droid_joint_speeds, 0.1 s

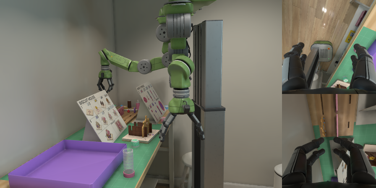R joints 20 -9 73 48 122 139 -54, 500 -376 251, 4 -10 -99, -93 35 -7, 23, tips 18 -19 146, 18 20 146, -18 20 146, -18 -20 146. L joints 80 -45 76 77 127 140 -133, 133 493 190, 0 0 -100, 100 1 0, 126, tips 18 74 147, 18 -74 147, -18 -74 147, -18 74 147. Torso joints 837. Base. Camera 309 1351 496, -4 -99 -16, -100 4 -3

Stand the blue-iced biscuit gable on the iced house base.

[0.26, 0.72, -0.95, -0.30, 0.64, -0.66, 0.16, 0.82, 0.000, 0.000, 0.000, 0.000, 0.000, 0.000, 0.000, 0.000, 0.000, 0.000, 0.000, 0.000, 0.01, 0.01, -0.02, 0.00, 0.02, -0.02, 0.01, 0.00, 0.000, 0.000, 0.000, 0.000, 0.000, 0.000, 0.000, 0.000, 0.000, 0.000, 0.000, 0.000, 0.006, 0.000, 0.000, 0.00]
